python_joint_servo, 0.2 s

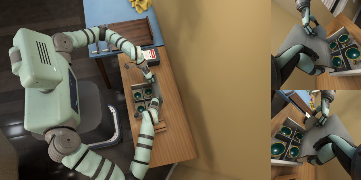R joints 60 55 -59 112 77 -57 21, 484 -87 182, 16 2 -99, 47 88 9, 34, tips 12 14 105, 18 60 106, 3 60 105. L joints 46 44 -40 111 78 -75 16, 485 83 180, 17 -1 -99, -46 88 -9, 33, tips 12 -14 105, 18 -59 106, 4 -60 106. Torso joints 273. Base. Camera 325 -317 1127, 7 34 -94, 98 -20 0
right.servo_j([1.044, 0.965, -1.033, 1.954, 1.352, -0.992, 0.362])
right.gripper.move(0.034)
right.move_thumb(0.012, 0.014, 0.105)
right.move_index(0.018, 0.060, 0.106)
right.move_middle(0.003, 0.060, 0.105)
left.servo_j([0.807, 0.761, -0.690, 1.933, 1.368, -1.311, 0.273])
left.gripper.move(0.033)
left.move_thumb(0.012, -0.014, 0.105)
left.move_index(0.018, -0.059, 0.106)
left.move_middle(0.004, -0.060, 0.106)
torso.move(0.273)
base.move(0.000, 0.000, 0.000)

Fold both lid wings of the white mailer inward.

right.servo_j([1.059, 0.972, -1.041, 1.932, 1.447, -0.976, 0.238])
right.gripper.move(0.027)
right.move_thumb(0.013, 0.016, 0.105)
right.move_index(0.018, 0.053, 0.106)
right.move_middle(0.003, 0.055, 0.105)
left.servo_j([0.827, 0.771, -0.698, 1.908, 1.453, -1.315, 0.187])
left.gripper.move(0.027)
left.move_thumb(0.013, -0.015, 0.105)
left.move_index(0.018, -0.053, 0.106)
left.move_middle(0.004, -0.054, 0.106)
